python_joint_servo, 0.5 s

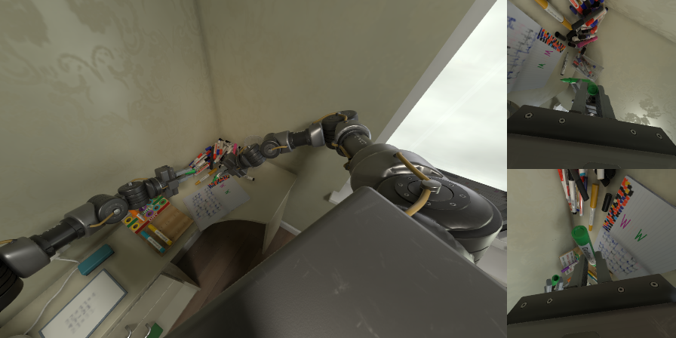R joints 66 47 -98 94 -15 -9 -13, 611 -193 146, 50 57 -65, -47 -45 -76, 15. L joints 67 19 -99 74 -3 10 -6, 635 -66 209, 30 -89 -35, 36 -23 90, 17. Torso joints 816. Base. Camera 115 -43 758, 54 -36 -76, -56 -83 0
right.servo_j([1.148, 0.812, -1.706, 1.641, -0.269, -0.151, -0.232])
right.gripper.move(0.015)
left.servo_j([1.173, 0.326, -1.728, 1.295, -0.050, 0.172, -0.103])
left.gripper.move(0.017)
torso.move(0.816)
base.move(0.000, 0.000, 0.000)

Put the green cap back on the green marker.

right.servo_j([1.083, 0.820, -1.615, 1.562, -0.200, 0.056, 0.073])
right.gripper.move(0.000)
left.gripper.move(0.000)
